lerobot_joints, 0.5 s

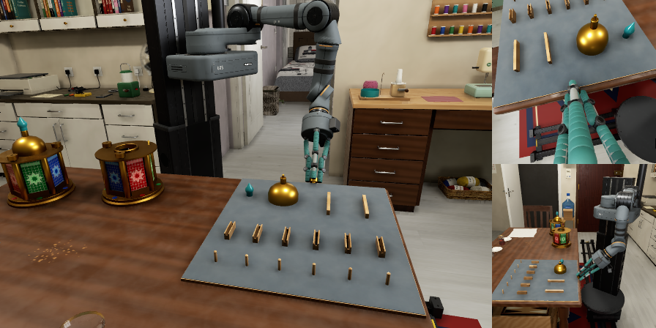R joints -71 62 84 103 76 -55 -7, 512 16 21, 36 -60 -72, -56 -75 35, 24. Torso joints 854. Base. Camera 1014 -750 430, -67 65 -37, 70 71 -4
{"j1.pos": -70.9, "j2.pos": 62.3, "j3.pos": 83.6, "j4.pos": 102.9, "j5.pos": 76.4, "j6.pos": -54.7, "j7.pos": -7.2, "grip.pos": 19, "t1.pos": 854.3, "forward.pos": 0.0, "left.pos": 0.0, "turn_left.pos": 0.0}

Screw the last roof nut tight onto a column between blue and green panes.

{"j1.pos": -71.9, "j2.pos": 62.8, "j3.pos": 80.5, "j4.pos": 106.4, "j5.pos": 76.0, "j6.pos": -54.6, "j7.pos": -7.4, "grip.pos": 13, "t1.pos": 854.4, "forward.pos": 0.0, "left.pos": 0.0, "turn_left.pos": 0.0}
